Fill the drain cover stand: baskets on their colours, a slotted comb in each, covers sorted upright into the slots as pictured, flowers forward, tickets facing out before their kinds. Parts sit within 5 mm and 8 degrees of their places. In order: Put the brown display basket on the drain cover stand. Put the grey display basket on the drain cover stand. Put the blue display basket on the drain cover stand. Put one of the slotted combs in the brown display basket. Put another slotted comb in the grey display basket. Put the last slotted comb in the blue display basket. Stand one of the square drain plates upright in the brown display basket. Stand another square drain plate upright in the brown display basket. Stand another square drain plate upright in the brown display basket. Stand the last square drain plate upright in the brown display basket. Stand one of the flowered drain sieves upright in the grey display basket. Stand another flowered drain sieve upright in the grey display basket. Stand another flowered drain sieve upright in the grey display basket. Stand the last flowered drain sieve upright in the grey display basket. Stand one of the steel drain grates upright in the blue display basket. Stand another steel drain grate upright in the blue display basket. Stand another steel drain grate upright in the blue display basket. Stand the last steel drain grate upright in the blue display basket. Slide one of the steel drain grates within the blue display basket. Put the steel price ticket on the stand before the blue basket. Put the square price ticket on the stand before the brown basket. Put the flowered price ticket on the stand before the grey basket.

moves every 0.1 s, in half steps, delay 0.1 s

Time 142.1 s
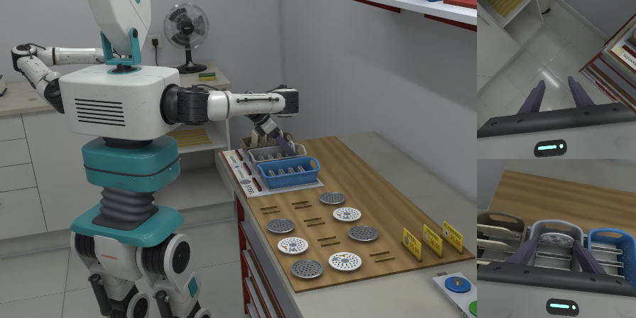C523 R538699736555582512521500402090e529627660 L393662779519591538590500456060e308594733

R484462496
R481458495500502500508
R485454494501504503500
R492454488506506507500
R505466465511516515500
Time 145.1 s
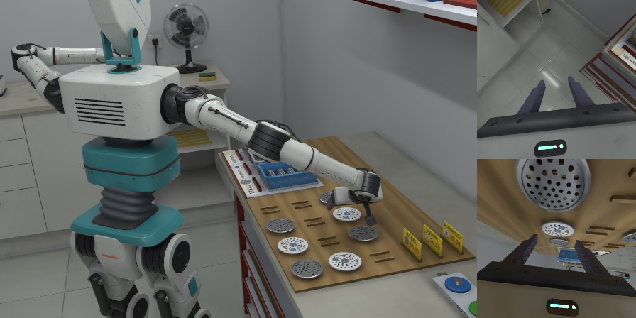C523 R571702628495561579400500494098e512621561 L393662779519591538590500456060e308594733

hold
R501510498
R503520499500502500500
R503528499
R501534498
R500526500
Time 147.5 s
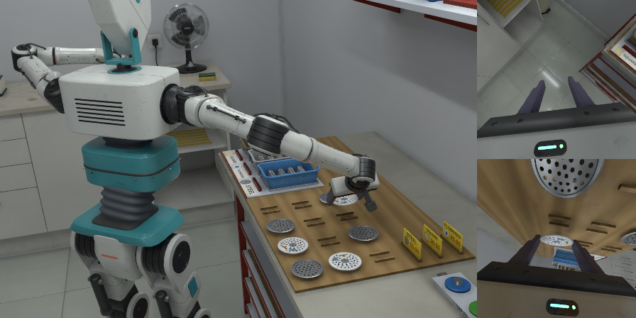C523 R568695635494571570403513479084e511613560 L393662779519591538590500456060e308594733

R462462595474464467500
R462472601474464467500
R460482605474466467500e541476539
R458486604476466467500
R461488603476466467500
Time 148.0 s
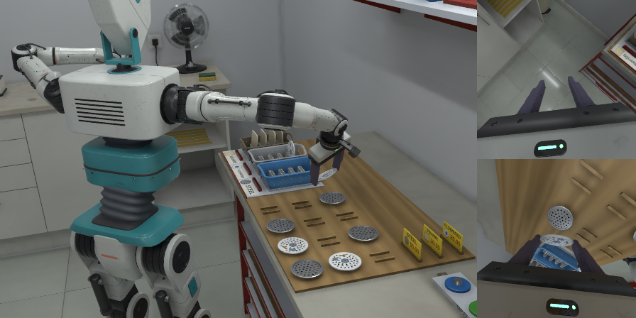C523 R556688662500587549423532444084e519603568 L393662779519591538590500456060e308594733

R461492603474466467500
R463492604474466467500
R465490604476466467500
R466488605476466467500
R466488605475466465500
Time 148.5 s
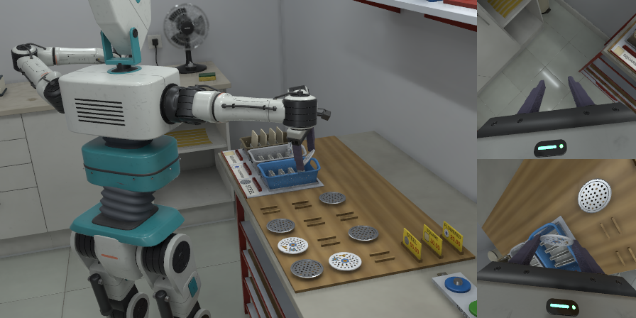C523 R545686690515594530457533416084e536616595 L393662779519591538590500456060e308594733

R466488605475466465500e533552654
R464490606474466467500e516536667
R464494606474466467500
R463502604475464465500
R464512600475464465500
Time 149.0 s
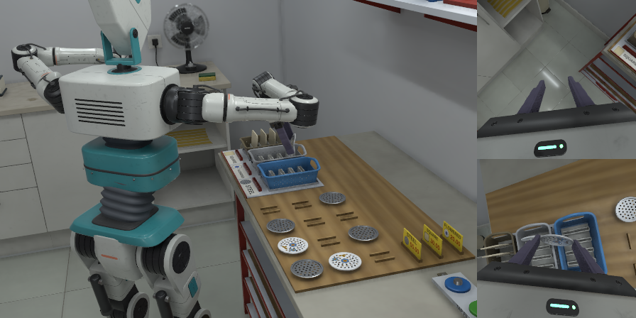C523 R535684718538591516496519402084e538626638 L393662779519591538590500456060e308594733

R467522592474466467500
R476534568480472473500
R487540540486478482500
R494530517493488491500
R498516506
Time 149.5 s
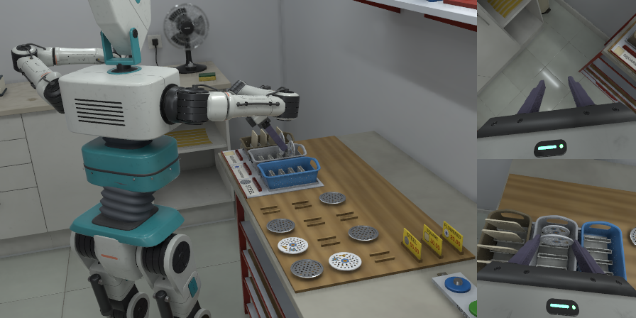C523 R530691734555583511520500402084e528630660 L393662779519591538590500456060e308594733

hold
hold
hold
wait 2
R501512498500498500500
R501524498
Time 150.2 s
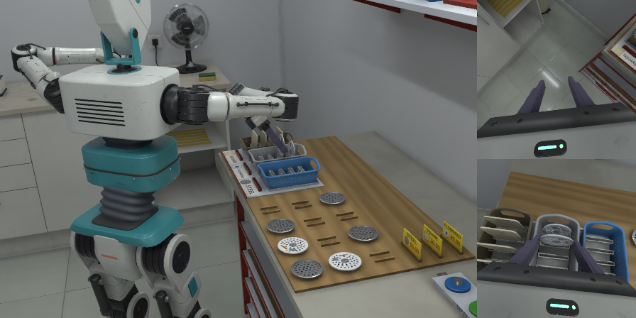C523 R530692734555583512521500402084e528630660 L393662779519591538590500456060e308594733

R500532500
R500534500
R500524500
R500512500500500500510
R498504499499500502506
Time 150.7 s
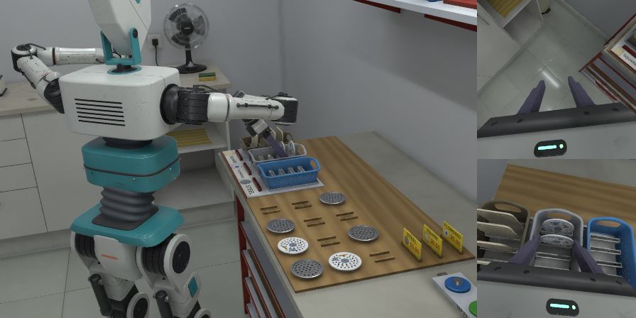C523 R530700734555583512521500402084e528633660 L393662779519591538590500456060e308594733

hold
hold
hold
hold
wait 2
R494486500
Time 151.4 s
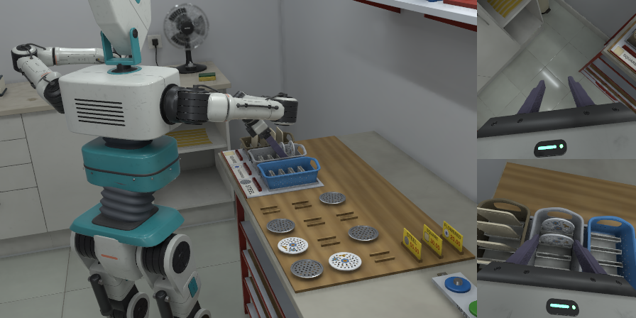C523 R530700734554583512521500402090e528633660 L393662779519591538590500456060e308594733

R488472498
R482460497
R481454495498500499508
R485452490497498503500
R491454479493496508500
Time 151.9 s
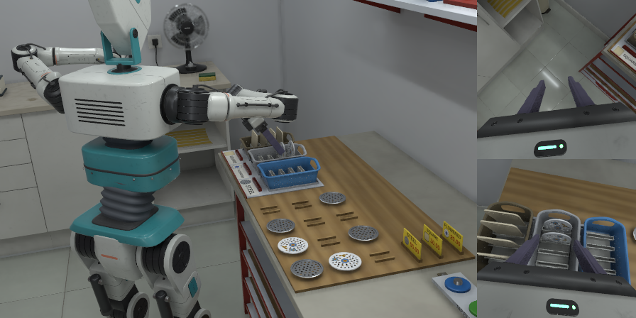C523 R526691733554583512522499402090e528629660 L393662779519591538590500456060e308594733

R495468447488492515500
R497484413483486523500e538476429
R498498388477482527500
R496506375475480531500
R495514367475482533500
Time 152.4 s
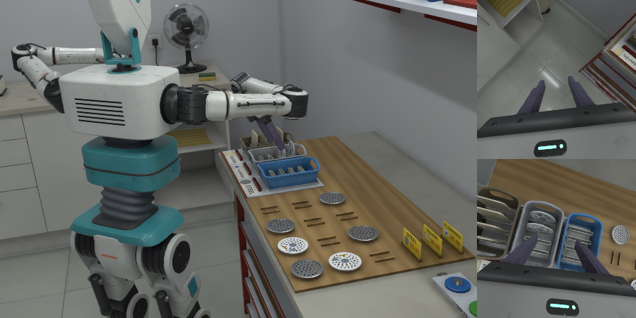C523 R525685712537593504535490407098e537624641 L393662779519591538590500456060e308594733

R495516367475482531500
R495518367473482531500
R497518366473482531500
R497518366473482531500
R497516366475482531500
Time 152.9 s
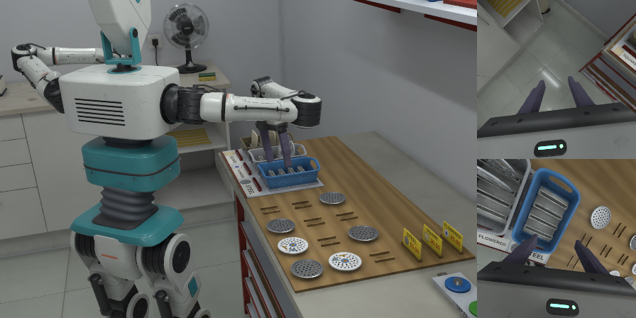C523 R524689676510598485554482418098e540621612 L393662779519591538590500456060e308594733

R497516366475482531500
R496514366474482529500
R497514366474482529500
R499514367476480529500
R499512367476480529500
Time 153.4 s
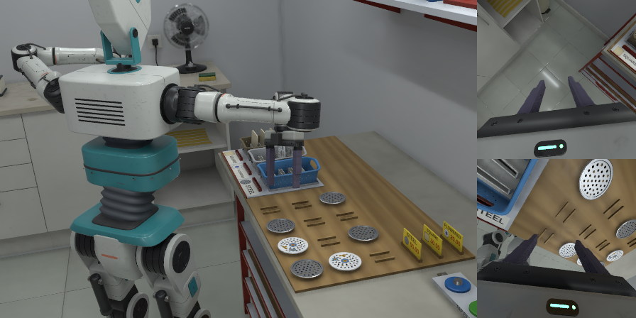C523 R524693640488592463572482433098e534614590 L393662779519591538590500456060e308594733

R499510369476482529500
R500512370473482531500
R500514370473482531500e485488473
R502518372476480529500e486494475
R503520379479480528500e492494488
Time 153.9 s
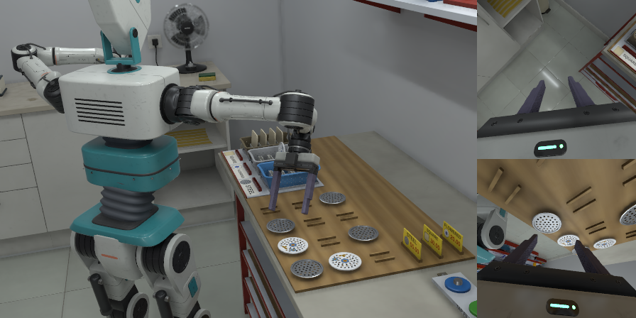C523 R525697604473575440586492450098e529609580 L393662779519591538590500456060e308594733

R502522405481484523500
R502522434485490516500
R501516468493494508500
R500510489
R500504500500498500500
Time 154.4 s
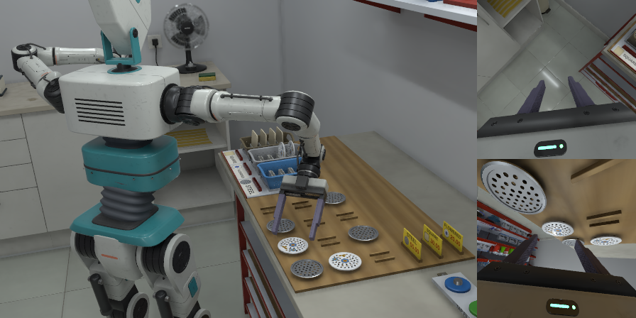C523 R525702585469562428592500460098e530609581 L393662779519591538590500456060e308594733

hold
hold
R500508500
R500520500
R498530499500498500500
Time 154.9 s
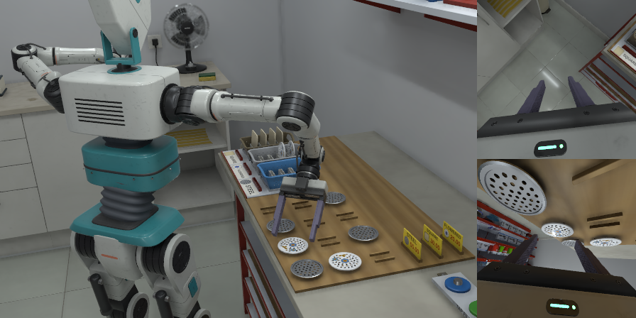C523 R525704585469562428592500461098e530610582 L393662779519591538590500456060e308594733

R498534499
R500524500
R502512501
R500504500
hold
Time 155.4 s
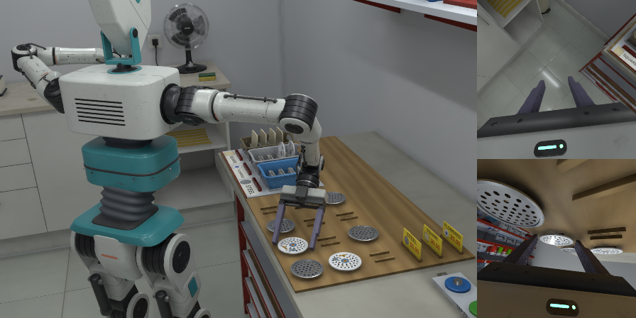C523 R525709585470561427592500461098e532613585 L393662779519591538590500456060e308594733

R500500500500500500474
R500500500
hold
hold
hold
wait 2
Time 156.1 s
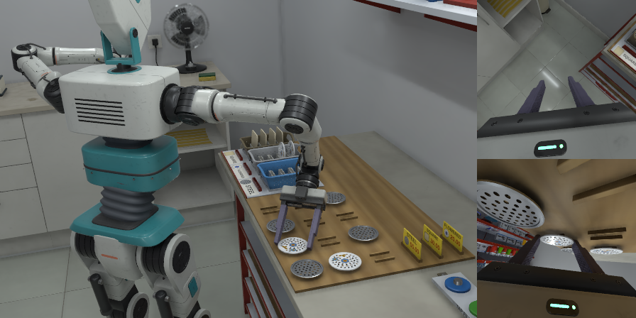C523 R525709585470561427592500462084e532613585 L393662779519591538590500456060e308594733

hold
R500486500501500498500
R500472504501500496500
R499460525507504492500
R497456552511510487500
R496460584517514479500
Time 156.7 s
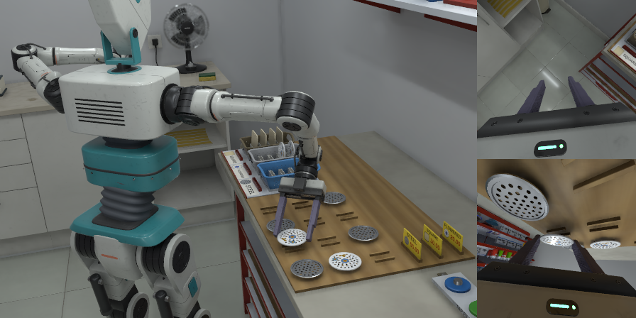C523 R525702590472567432591496458084e529608581 L393662779519591538590500456060e308594733

R494466611521518474500
R495472625523518474500
R496476629523518474500
R496480629523520473500
R496482629523520473500
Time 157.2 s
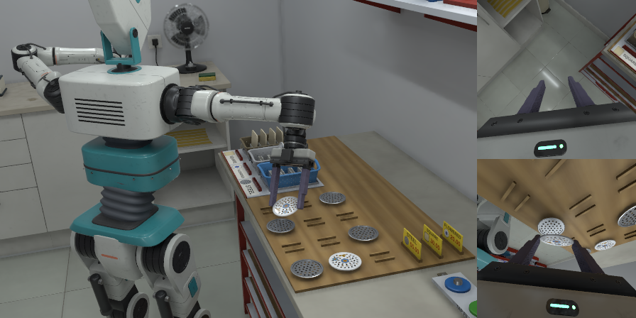C523 R523694623481586452580485442084e532611585 L393662779519591538590500456060e308594733

R498482630523518473500
R498482630523518473500
R498480630523518473500
R498480630523518473500e525518580
R498480628523518473500
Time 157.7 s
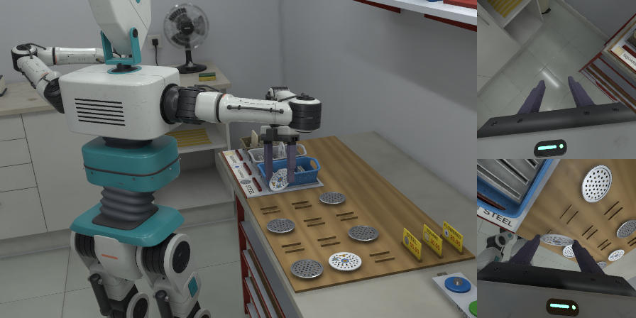C523 R522689659499596474564481426084e538618603 L393662779519591538590500456060e308594733

R500478629523518473500
R500478629523518473500
R500478630524518471500
R500480629524518471500
R500482629524518471500
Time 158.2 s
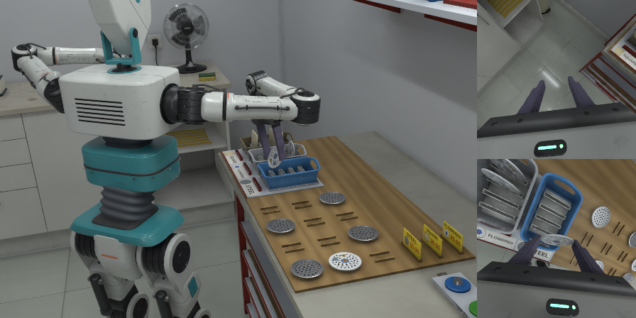C523 R521683694522597493545484412084e540623631 L393662779519591538590500456060e308594733

R500488629524518471500
R500498629527518469500e469504604
R502516618527518469500
R502532606525518469500
R503548572520514476500
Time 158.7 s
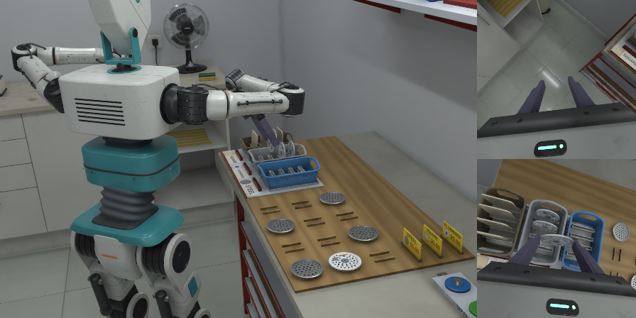C523 R520684727548587508525495403084e530626659 L393662779519591538590500456060e308594733

R503552537515508484500
R504538512507504492500
R502518501
hold
hold
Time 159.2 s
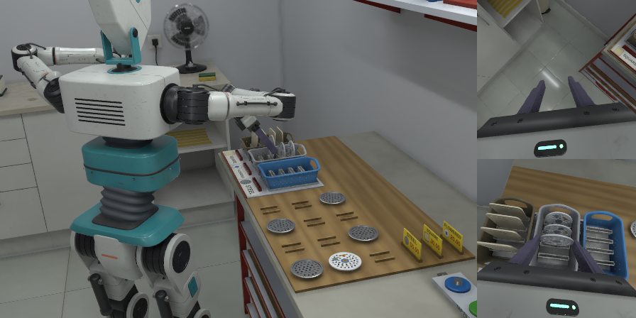C523 R521692732555583512521500402084e526630663 L393662779519591538590500456060e308594733

hold
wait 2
R502512501
R502526501
R500534500
R498534499
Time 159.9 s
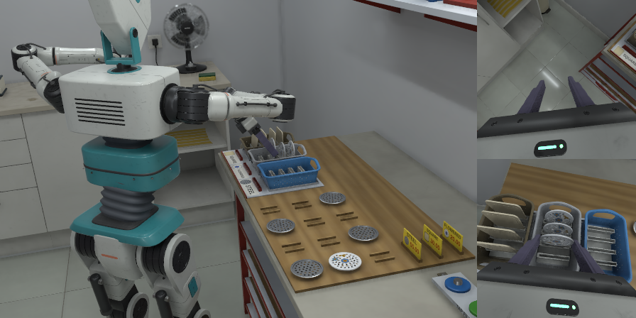C523 R521697732555583511521500402084e526632662 L393662779519591538590500456060e308594733

R500524500
R500510500500500500510
R501504498500500500506
hold
R500500500
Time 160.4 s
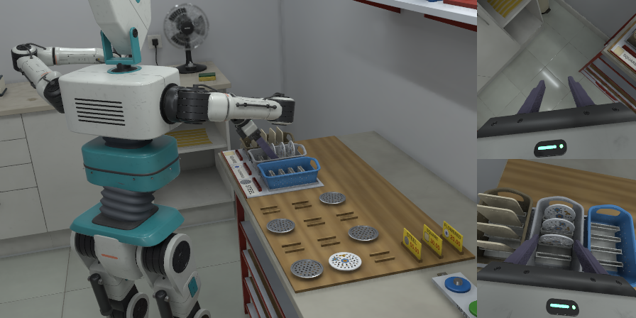C523 R521700732555583512521500402093e526634662 L393662779519591538590500456060e308594733

hold
hold
hold
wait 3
R494488498
R486474497
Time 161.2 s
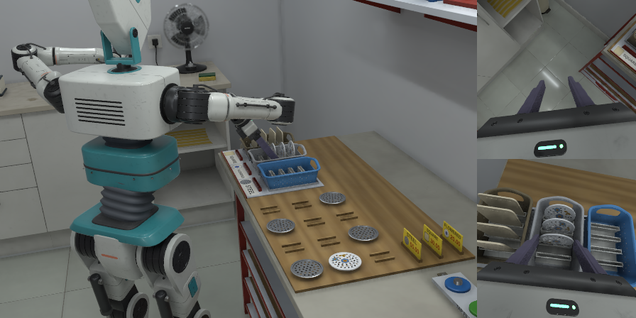C523 R521699732555583511521500402090e526634662 L393662779519591538590500456060e308594733

R482460497
R480454497500498500508
R486452492497496503500
R494454481493496506500e513462494
R508466452487490512500e531454465
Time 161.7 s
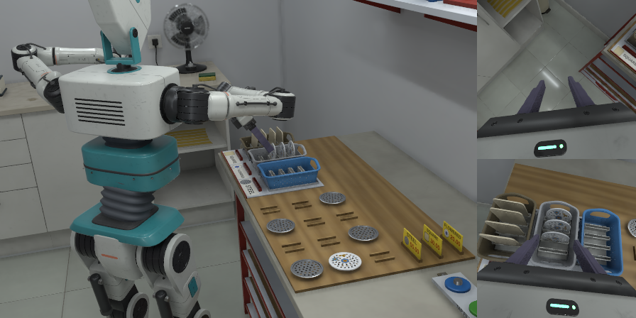C523 R517687729553584511523498403098e527628663 L393662779519591538590500456060e308594733

R516482418481484516500e543464431
R524496392477482521500
R527504380476480523500
R526512375474480524500
R525516373474480524500
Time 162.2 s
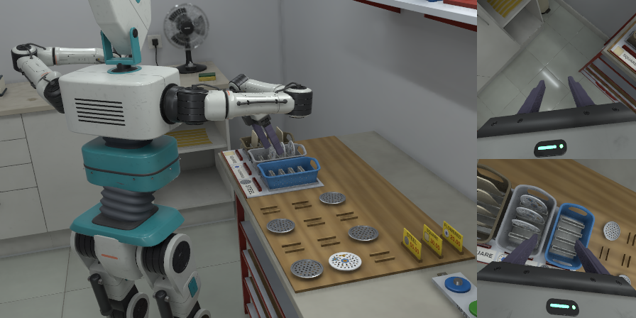C523 R523686701535594501541485410098e539621637 L393662779519591538590500456060e308594733

R527518373474480522500
R527518373474480522500
R527516373474480522500
R527516373474480522500
R527516373474480522500
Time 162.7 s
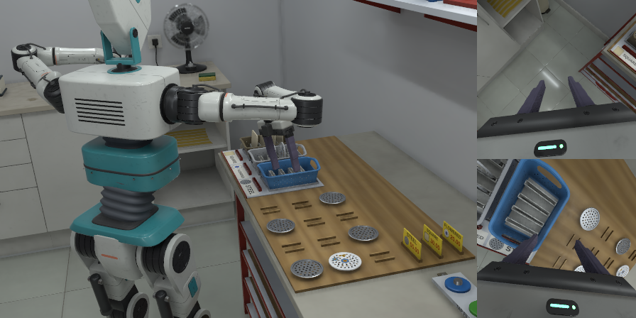C523 R531690667517597483562476425098e539618606 L393662779519591538590500456060e308594733

R529514374474480522500
R529514374474480522500
R529514372474478522500
R529514372474478522500
R529514374474480522500
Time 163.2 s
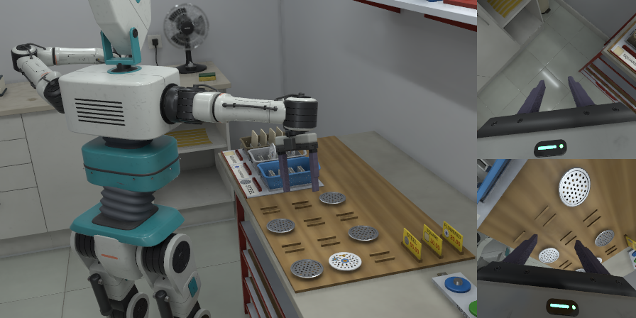C523 R539694632502593462580476445098e532612585 L393662779519591538590500456060e308594733

R529512374474480522500
R529512372475478520500
R531512373477478521500e479486471
R531512375476480523500e483490477
R532510375474480522500e487492482
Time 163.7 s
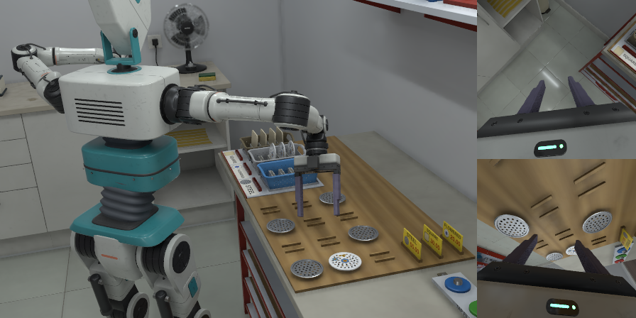C523 R548698597492581442593484466098e526608576 L393662779519591538590500456060e308594733

R531510375475478520500
R532512377475478520500
R532512384477480521500
R525512407481482516500
R519512432487486512500
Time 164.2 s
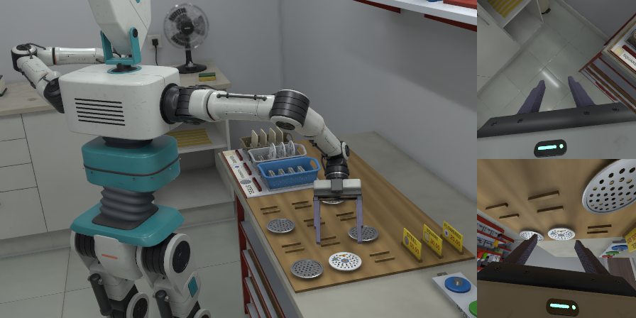C523 R557701566491564424599498486098e526606576 L393662779519591538590500456060e308594733

R512508464493492506500
R504504489
hold
R500500500
hold
hold
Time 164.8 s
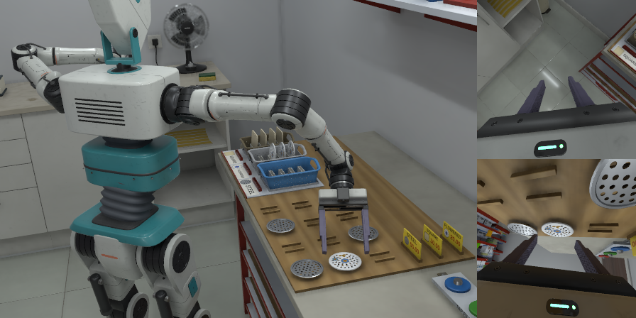C523 R558702561492562422599500489098e526606577 L393662779519591538590500456060e308594733

hold
R498508499497502501500
R497518497
R498530499500502500500
R500532500
R500524500
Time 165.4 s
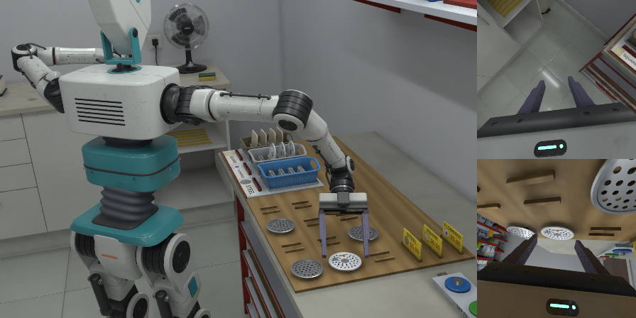C523 R558707561490561422599500488098e529609580 L393662779519591538590500456060e308594733

R500512500
hold
hold
R500500500500500500474
hold
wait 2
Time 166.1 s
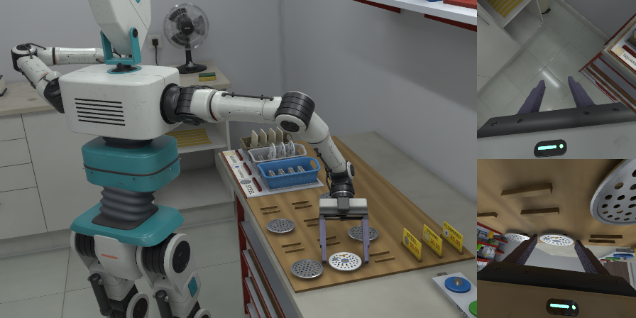C523 R558709560490561422599500488098e529610581 L393662779519591538590500456060e308594733

hold
hold
hold
hold
R499490502
R498480506501500498500
